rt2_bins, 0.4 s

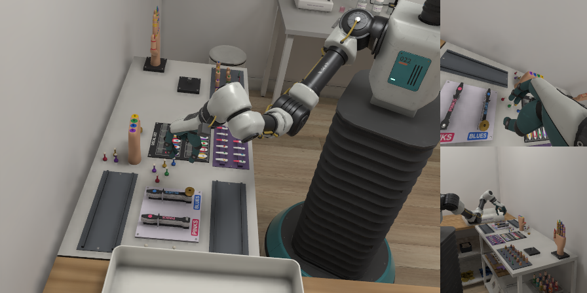R 581 -433 149, 0 0 -100, 9 -100 0, 36, tips 15 21 124, 24 72 126, 7 72 125, -10 40 66, -21 39 60. Base. Camera 1300 -19 854, -72 -31 -63, -48 87 11

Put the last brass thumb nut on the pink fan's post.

0 100 60 150 128 128 148 160 128 128 128 128 128 128 128 128 128 128 128 128 128 128 128 128 128 128
